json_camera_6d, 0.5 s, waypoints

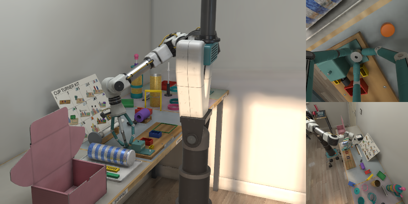R -129 200 2150, 23 96 18, -8 -17 98, 28, tips 0 -21 199, 16 9 199, -20 11 200. Base. Camera 869, 0 -96 -30
{"arm": {"position": [-0.129, 0.200, 2.150], "rotation": [-0.969, 0.244, -0.034, -0.076, -0.166, 0.983], "gripper": 0.028, "thumb": [0.000, -0.021, 0.199], "index": [0.016, 0.009, 0.199], "middle": [-0.020, 0.011, 0.200]}, "base": [0.000, 0.000, 0.000]}

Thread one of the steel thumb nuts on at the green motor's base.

{"arm": {"position": [-0.129, 0.199, 2.149], "rotation": [-0.456, 0.268, -0.849, -0.859, 0.119, 0.499], "gripper": 0.028, "thumb": [0.000, -0.020, 0.199], "index": [0.014, 0.008, 0.199], "middle": [-0.020, 0.011, 0.200]}, "base": [0.000, 0.000, 0.000]}
